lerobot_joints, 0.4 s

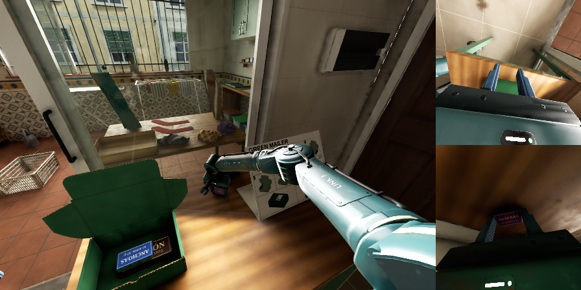R joints 80 24 -110 57 78 -62 -96, 614 -241 16, 20 -18 -96, 67 74 0, 54. L joints 73 72 -76 106 -95 90 -54, 420 365 161, -1 -1 -100, 100 4 -1, 36. Torso joints 408. Base. Camera 113 -34 581, 81 -32 -50, -37 -93 0
{"right_j1.pos": 79.6, "right_j2.pos": 23.7, "right_j3.pos": -110.0, "right_j4.pos": 56.8, "right_j5.pos": 77.9, "right_j6.pos": -61.8, "right_j7.pos": -96.5, "right_grip.pos": 49, "left_j1.pos": 73.2, "left_j2.pos": 71.7, "left_j3.pos": -76.2, "left_j4.pos": 106.3, "left_j5.pos": -94.9, "left_j6.pos": 89.7, "left_j7.pos": -53.8, "left_grip.pos": 33, "t1.pos": 408.0, "forward.pos": 0.0, "left.pos": 0.0, "turn_left.pos": 0.0}

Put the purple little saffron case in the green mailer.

{"right_j1.pos": 82.4, "right_j2.pos": 25.6, "right_j3.pos": -109.2, "right_j4.pos": 60.7, "right_j5.pos": 78.0, "right_j6.pos": -64.7, "right_j7.pos": -95.8, "right_grip.pos": 45, "left_j1.pos": 73.2, "left_j2.pos": 71.7, "left_j3.pos": -76.2, "left_j4.pos": 106.4, "left_j5.pos": -94.9, "left_j6.pos": 89.7, "left_j7.pos": -53.8, "left_grip.pos": 33, "t1.pos": 408.1, "forward.pos": 0.1, "left.pos": -0.1, "turn_left.pos": 0.0}
